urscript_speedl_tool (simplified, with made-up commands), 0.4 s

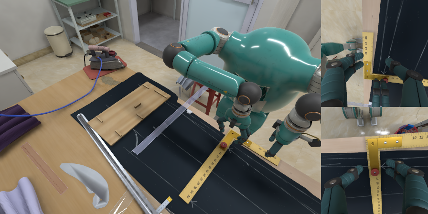R 283 611 391, 6 100 1, 73 -4 -68, 53, tips 0 -35 145, 12 34 146, -12 34 146. L 400 571 312, 5 100 6, -66 8 -75, 50, tips 0 34 146, 12 -33 147, -12 -33 146. Base. Camera 672, 0 75 66, 100 0 0

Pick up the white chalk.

right: speedl(in_tool([0.001, 0.000, -0.023, 0.00, 0.00, 0.00]), a=5)
right: rq_move(148)
right: set_thumb([0.000, 0.000, 0.000])
right: set_index([0.000, 0.000, 0.000])
right: set_middle([0.000, 0.000, 0.000])
left: speedl(in_tool([0.000, 0.000, 0.000, 0.00, 0.00, 0.00]), a=5)
left: rq_move(153)
left: set_thumb([0.000, 0.000, 0.000])
left: set_index([0.000, 0.000, 0.000])
left: set_middle([0.000, 0.000, 0.000])
set_base([0.000, 0.000, 0.000])
